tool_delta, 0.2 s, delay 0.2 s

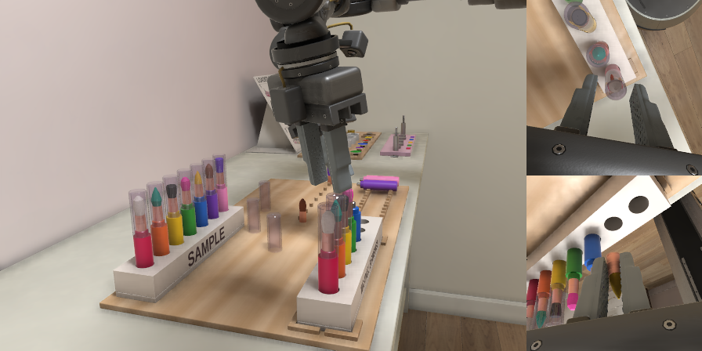R 118 175 728, 30 88 -36, 77 0 64, 13. L 70 130 517, 18 98 10, 50 0 -87, 33. Base. Camera 315, -1 24 97, 100 4 0

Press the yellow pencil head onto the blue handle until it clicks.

R459467521500500500487 L500500500500500500500
